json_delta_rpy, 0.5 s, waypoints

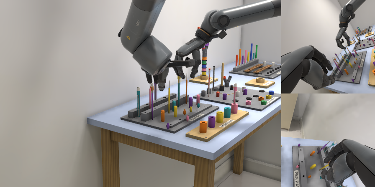R 536 -223 161, 0 0 -100, 77 63 0, 20, tips 17 28 124, 25 65 124, 6 65 125, -13 40 67. L 487 87 207, 17 -48 -86, -50 71 -50, 14, tips 17 -32 124, 25 -62 124, 6 -62 125, -14 -63 121. Camera -12 1062 491, 48 -83 -28, -87 -50 -1

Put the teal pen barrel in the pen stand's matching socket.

{"right": {"position": {"x": 149.0, "y": 100.5, "z": -23.3}, "rotation": {"roll": 0.1, "pitch": 0.0, "yaw": -2.8}, "thumb": {"thumb_x": -0.4, "thumb_y": -0.6, "thumb_z": 0.0}, "index": {"index_x": 0.0, "index_y": 0.7, "index_z": 0.0}, "middle": {"middle_x": 0.0, "middle_y": 0.6, "middle_z": 0.0}, "ring": {"ring_x": -0.1, "ring_y": 0.3, "ring_z": -0.7}}, "left": {"position": {"x": 0.2, "y": 0.3, "z": -0.2}, "rotation": {"roll": -0.1, "pitch": 0.0, "yaw": 0.0}, "grip": 0.14, "thumb": {"thumb_x": 0.3, "thumb_y": 0.4, "thumb_z": -0.6}, "index": {"index_x": -0.4, "index_y": 0.2, "index_z": 0.8}, "middle": {"middle_x": 0.0, "middle_y": -0.5, "middle_z": -0.4}, "ring": {"ring_x": -0.4, "ring_y": 0.1, "ring_z": 0.0}}}
